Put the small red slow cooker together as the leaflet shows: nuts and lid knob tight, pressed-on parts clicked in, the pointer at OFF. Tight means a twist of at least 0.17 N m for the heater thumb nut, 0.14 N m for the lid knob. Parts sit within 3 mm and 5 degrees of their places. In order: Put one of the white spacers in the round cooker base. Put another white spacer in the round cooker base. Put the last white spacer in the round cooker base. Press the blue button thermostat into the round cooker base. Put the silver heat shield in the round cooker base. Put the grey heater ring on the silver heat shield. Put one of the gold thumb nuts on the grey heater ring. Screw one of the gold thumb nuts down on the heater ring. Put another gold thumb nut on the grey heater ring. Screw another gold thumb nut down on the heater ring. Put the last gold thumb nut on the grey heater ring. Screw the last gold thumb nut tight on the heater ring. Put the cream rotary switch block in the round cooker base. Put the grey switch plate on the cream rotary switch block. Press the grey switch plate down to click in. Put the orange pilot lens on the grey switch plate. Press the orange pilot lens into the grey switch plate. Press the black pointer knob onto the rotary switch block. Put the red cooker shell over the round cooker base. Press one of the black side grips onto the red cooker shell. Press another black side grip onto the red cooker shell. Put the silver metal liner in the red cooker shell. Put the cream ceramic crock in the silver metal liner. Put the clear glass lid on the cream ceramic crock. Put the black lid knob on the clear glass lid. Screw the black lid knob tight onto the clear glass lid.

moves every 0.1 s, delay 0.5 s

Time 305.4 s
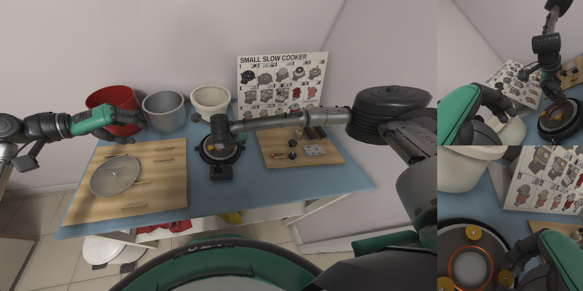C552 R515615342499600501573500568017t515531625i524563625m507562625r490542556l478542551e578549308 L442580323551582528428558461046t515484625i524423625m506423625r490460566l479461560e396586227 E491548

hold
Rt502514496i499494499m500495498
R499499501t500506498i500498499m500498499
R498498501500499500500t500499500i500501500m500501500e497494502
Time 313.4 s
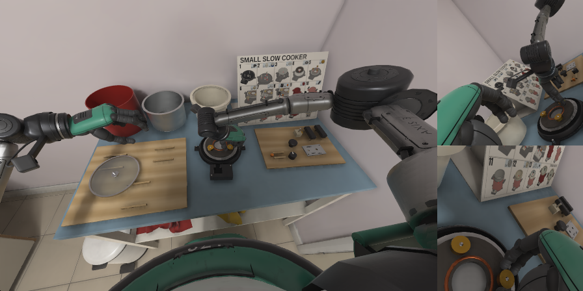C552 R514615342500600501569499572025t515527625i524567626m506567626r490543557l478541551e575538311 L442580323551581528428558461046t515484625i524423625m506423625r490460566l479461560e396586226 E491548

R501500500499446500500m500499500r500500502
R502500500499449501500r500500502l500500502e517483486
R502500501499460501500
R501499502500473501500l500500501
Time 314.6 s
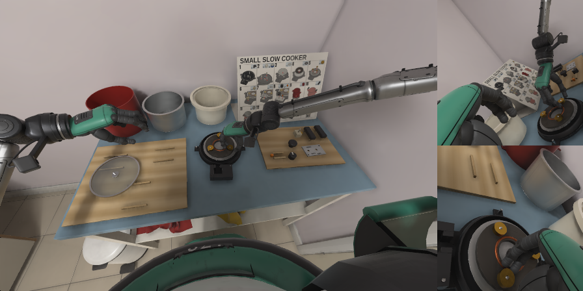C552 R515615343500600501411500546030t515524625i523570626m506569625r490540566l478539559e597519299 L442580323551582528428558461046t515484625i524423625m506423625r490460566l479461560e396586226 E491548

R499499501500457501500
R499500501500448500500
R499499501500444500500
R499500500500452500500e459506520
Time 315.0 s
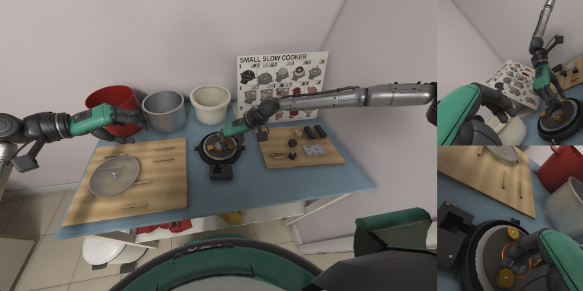C552 R515615343501600500400501509029t515524625i524568625m506569625r490540566l478539559e600533298 L442580323551582528428558462046t515484625i524423625m506423625r490460566l479461560e396586227 E491548

R499500500500474500500
hold
hold
hold
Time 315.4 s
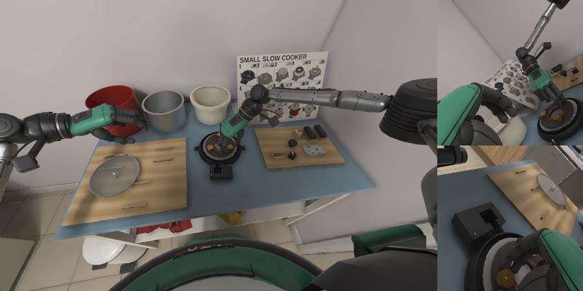C552 R515615343500600500419500441029t515524625i524568625m506569625r490540566l478539559e589542305 L442580323551582528428558461046t515484625i524423625m506423625r490460566l479461560e396586226 E491548

hold
R500499501t500503500m500498500
Rt500506500i499496501m500495500
R500499501500501500500t500506500m500495500
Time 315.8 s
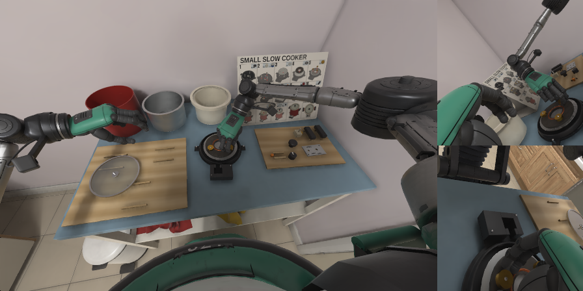C552 R515615343499600500435500424029t515524625i524568625m506569625r490540566l478539559e583543308 L442580323551582528428558462046t515484625i524423625m506423625r490460566l479461560e396586227 E491548

R500500500t500506500i500495500m500494500
R500500500500502500500t500505500i500498500m500500499
R500500500500503500500t500503499i500496499m500498499
R501500500500505500500t501509497i499494498m500495498r500500499l500500499
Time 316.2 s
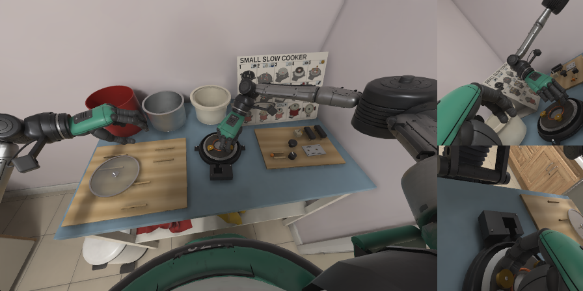C552 R515615343500600500434500424025t515527625i524567625m506567626r490540566l478539559e583543308 L442580323551582528428558461046t515484625i524423625m506423625r490460566l479461560e396586226 E491548

R501500500500510500500t501514495i499491497m499492497r500500497l501500497
R501500500501527500500t501511497i499493498m500494498
R501501499501544499500t502512497i499492498m500493498r500500497l501501497e536492482
R502501499500553500500t502511497i498493498m500494498r500500497l501500498
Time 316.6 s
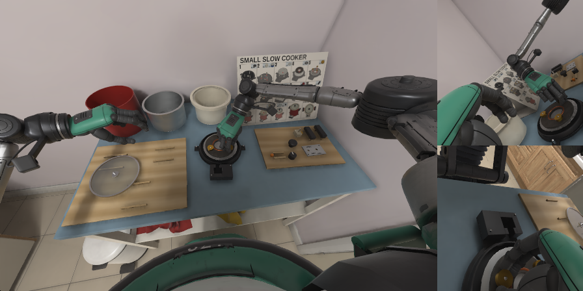C552 R515615343500600500432500426019t515531625i524565626m506565625r490540566l478539559e583543308 L442580323551582528428558462046t515484625i524423625m506423625r490460566l479461560e396586227 E491548

R502501500500553500500t503513496i498492498r500500497l500500498e531482481
R502501499501544500500t503514495m499492497r500500497l500500498
R501501499501535500500t503515495i498491497r500500497l500500498e510479493
R501501499500530500500t502514496i498490497m500492497l500501498
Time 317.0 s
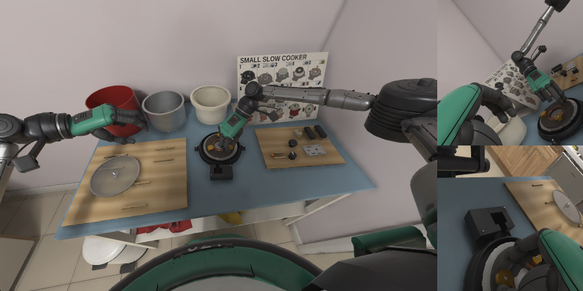C552 R515615343501600501410501457017t514532624i525564625m506564625r490540563l479539556e593541303 L442580323551581528428558462046t515484625i524423625m506423625r490460566l479461560e396586227 E491548

R501501499500529500500r500501498l500501498e505490496
R501501499500529500500e507505494
R501501499500529500500e508515493
R501501499501530500500t503515495r499501499l500501499
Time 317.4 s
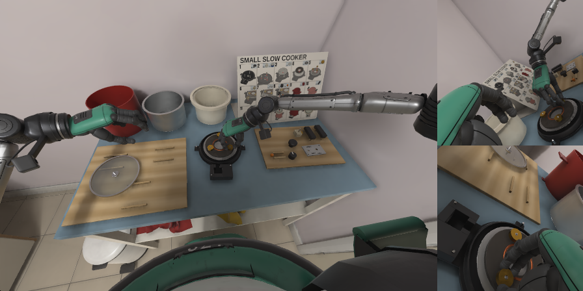C552 R515615343501600500402501522016t515532624i524564626m506564625r490540559l479540554e602533297 L442580323551581528428558462046t515484625i524423625m506423625r490460566l479461560e396586227 E491548

R501501499501535499500
R501501500500543499500
R501501500501549500500r500502499e483515513
R500501500501553499500
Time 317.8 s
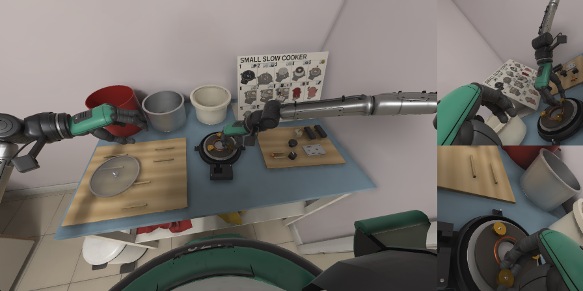C552 R515615342500600499420500561016t514532624i524564625m506564625r491541557l479541552e605534295 L442580323551581528428558462046t515484625i524423625m506423625r490460566l479461560e396586226 E491548

R500500500500555499500e462515524
R500500501500555499500
R500500501500555499500e455517520
R500500501500555499500
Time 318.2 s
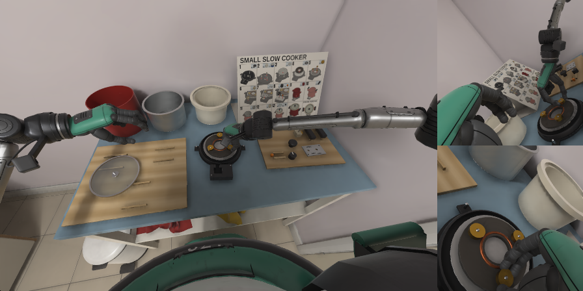C552 R515615342499600500469500595016t515532624i524564626m506563625r490542556l478542551e602540297 L442580323551582528428558461046t515484625i524423625m506423625r490460566l479461560e396586227 E491548

R500500500500555499500e455513513
R500500500499555499500e456497513
R500499500499547499500e464487511
R500499500499526499500
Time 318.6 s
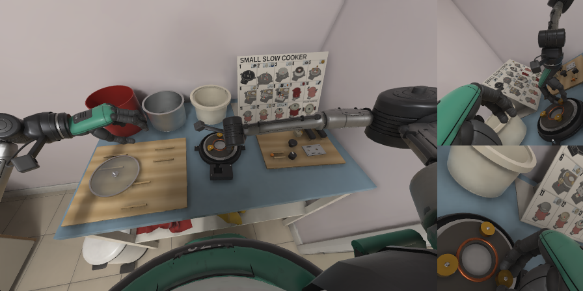C552 R515615342498600501548500588017t515531624i524563625m506562625r490543556l478542551e585547306 L442580323551582528428558461046t515484625i524423625m506423625r490460566l479461560e396586227 E491548

R500499500499508499500
hold
hold
R499499500t502510498i499495499m500496499e497494502
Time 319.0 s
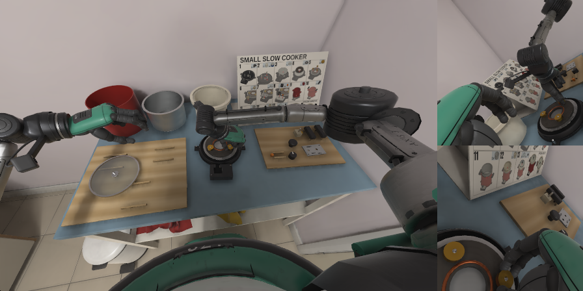C552 R514615342499600502595500530017t515531624i524562625m506562625r490543556l478542551e569548311 L442580323551582528428558462046t515484625i524423625m506423625r490460566l479461560e396586227 E491548

R498498501t500502500i500499500m500499500e497492502
R499498501500498500500t500499500i500501500m500501500e498492502
R499499500500493500500t500498499i500501499m500501499e501491501
R500499500500475500500t500498499i500502499m500501499
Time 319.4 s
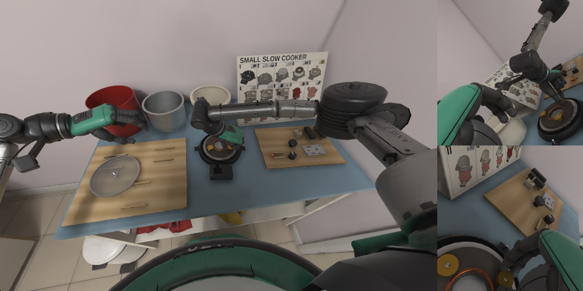C552 R514615342500600501597500523017t514531624i524562625m506563625r490543556l478542551e567548311 L442580323551582528428558462046t515484625i524423625m506423625r490460566l479461560e396586227 E491548

R500500500500455500500t500497500i500502500m500502500e524481498
R501500499500446500500t500496500i500504500m500503499
R502500499499444500500i500503500
R502500499499444500500t501498500m500502500r500498502l500499502
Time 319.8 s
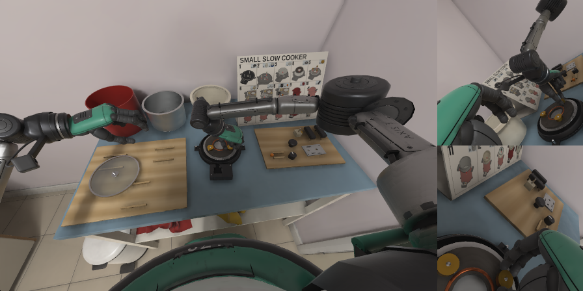C552 R514615342500600501596500527020t514529624i524564626m506565626r490543556l478542551e566544312 L442580323551582528428558462046t515484625i524423625m506423625r490460566l479461560e396586227 E491548

R502500499500444500500r500497504l500499503
R501500499500444501500r500498507l501497504
R501500500500445501500l501499505e538486477
R502500500500448501500r500500504
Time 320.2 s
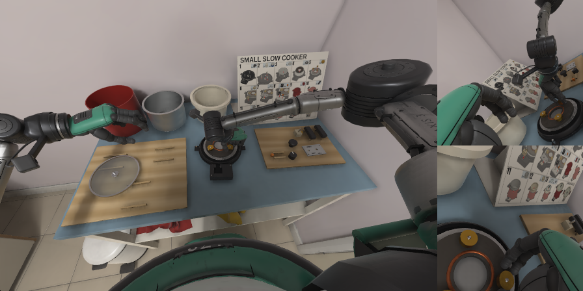C552 R514615342500600501552499585027t514526624i524568625m506568624r490543556l478542551e579537310 L442580323551581528428558462046t515484625i524423625m506423625r490460566l479461560e396586227 E491548

R502499500499451500500l500500503
R502499501499460501500r500500502
R501499502499471502500r500500502l500500502
R500500501499478501500e489477505 Le500499500
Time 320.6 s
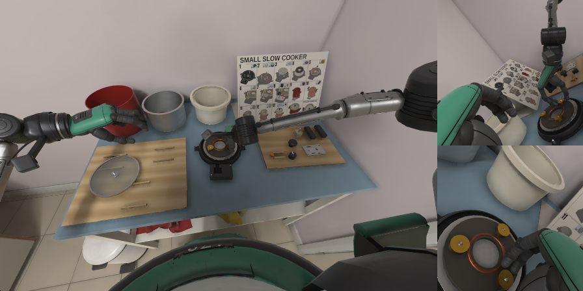C552 R514615342500600500472500596029t515525624i524568625m506569625r490540562l479539556e597531301 L442580323551581528428558462046t515484625i524423625m506423625r490460566l479461560e396586227 E491548

R501500502500480500500e486480506
R501499502500480500500e497497501
R500499502500479500500e507519498
R499500500500475500500e512537496
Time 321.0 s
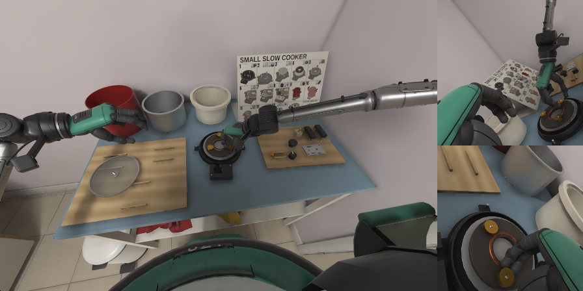C552 R515615342500600500422500563029t515525624i524569625m506569625r490540565l479539559e600524298 L442580323551582528428558462046t515484625i524423625m506423625r490460566l479461560e396586227 E491548

R500499500500471501500e508542497
R500500500499468501500e500538500
R500499501500462500500
R500500501500453500500
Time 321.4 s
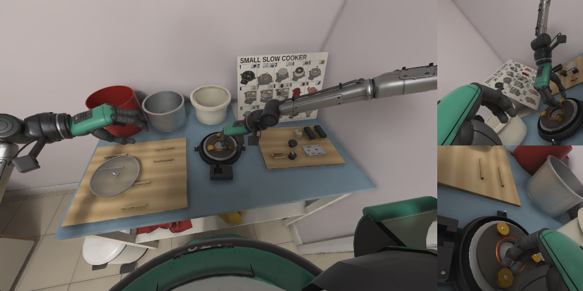C552 R515615343500600500407500537029t515525624i524569625m506569625r490540566l478539560e599523299 L442580323551581528428558461046t515484625i524423625m506423625r490460566l479461560e396586227 E491548

R499500501500459501500
R498499500500479501500
R500500500500494500500
hold
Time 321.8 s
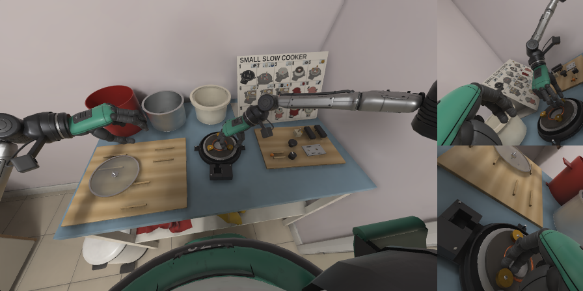C552 R515615343501600500401501489029t515525624i524569625m506569625r490540566l478539560e599538299 L442580323551582528428558462046t515484625i524423625m506423625r490460566l479461560e396586227 E491548

hold
Rt500504500i500496500m500496500
hold
R500500500500501499500i500496500m500495500
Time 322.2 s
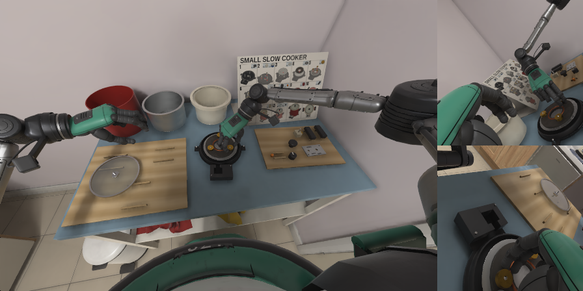C552 R515615343499600500412500453029t515525624i524569625m506569625r490540566l478539560e592542303 L442580323551582528428558461046t515484625i524423625m506423625r490460566l479461560e396586226 E491548

Rt500503500i499500500m500495500
R500499500500502500500t500503500m500501500
R501500500500503500500m500501500
R501500500500505500500i500498500m500497499
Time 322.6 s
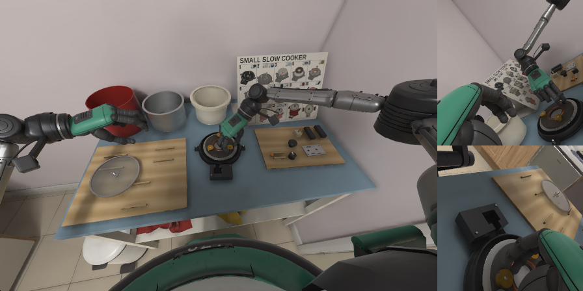C552 R515615343500600500411500453024t515527624i524566625m506566625r490540566l478539560e592542303 L442580323551582528428558462046t515484625i524423625m506423625r490460566l479461560e396586226 E491548

R500500499500509500500t501506498i500495499m500492498r500500498l500500498
R500500499501526500500t501508498i499494499r500500497l501500497e518491490
R502501499501541500500t501509498
R502500499500535500500t502511497i499494498m499494497r500500497l501501497e520486487
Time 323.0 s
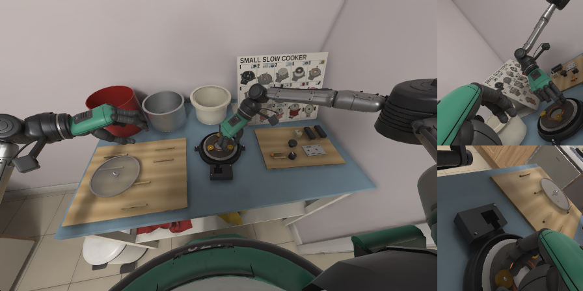C552 R515615343500600500410500456021t515530624i523566625m506566626r490540566l478539560e592542303 L442580323551582528428558462046t515484625i524423625m506423625r490460566l479461560e396586227 E491548

R501500499500520501500t502512497i499493498m499492497r500500497
R501501500500512500500t503512497i499492498m500491497l500500498e503491498
R501500500500510500500t502510497i499494498m500493497r500500497l500500498
R501500499500509500500t502512496i499493498m500492497l500500498
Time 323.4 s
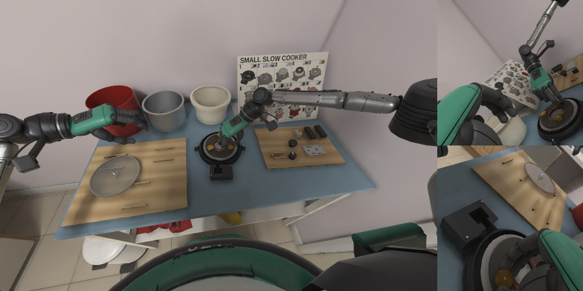C552 R515615343501600500400501491018t515531624i523564625m506563625r490540563l479539557e599538299 L442580323551581528428558461046t515484625i524423625m506423625r490460566l479461560e396586226 E491548

R501501499500509500500r500501497l500501498
R501501499500509500500l500501498
R501500499500509500500
R501501500500510499500r499501499l500501499
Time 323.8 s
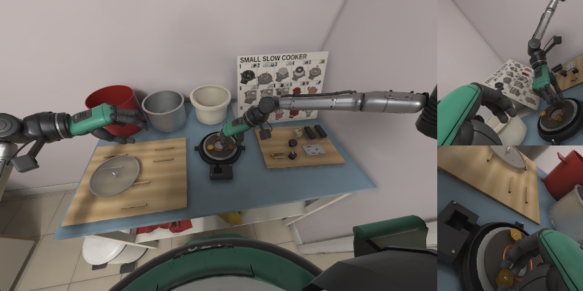C552 R515615343500600500401500514017t515532624i524564625m506563625r490540560l479540554e602534297 L442580323551582528428558462046t515484625i524423625m506423625r490460566l479461560e396586226 E491548

R501501499500510499500e500490500
R501501499500509500500
R501501499500510500500t503512497r500501499e498488501
R502501499500517499500
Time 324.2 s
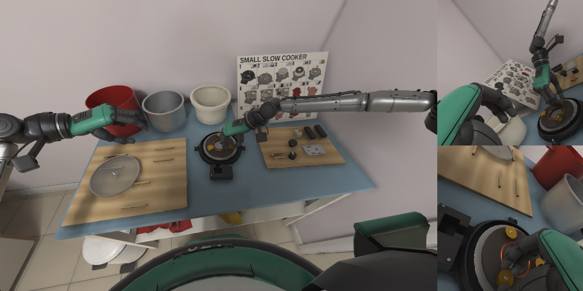C552 R515615343500600500404500528017t514532623i524564625m506563625r490541557l478541552e603532297 L442580323551582528428558461046t515484625i524423625m506423625r490460566l479461560e396586226 E491548

R501501499500523499500
R501501499500525500500
R501501499500526500500
R501501499500534499500e498516502
